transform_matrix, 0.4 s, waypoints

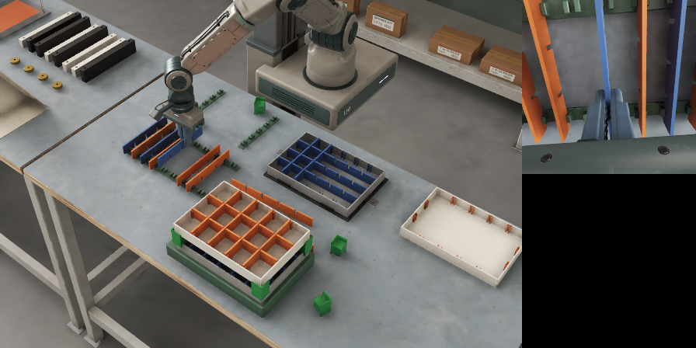R -76 -488 56, 1 0 -100, -100 -2 -1, 3. Base. Camera 1009 -1482 1345, -46 55 -70, 77 63 0
matrix: 0.015 -1.000 0.015 -0.076 -1.000 -0.015 -0.002 -0.488 0.002 -0.015 -1.000 0.056; gripper: 0.003
base: 0.000 0.000 0.000

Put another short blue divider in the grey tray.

matrix: 0.015 -1.000 0.015 -0.025 -1.000 -0.015 -0.002 -0.460 0.002 -0.015 -1.000 0.081; gripper: 0.000
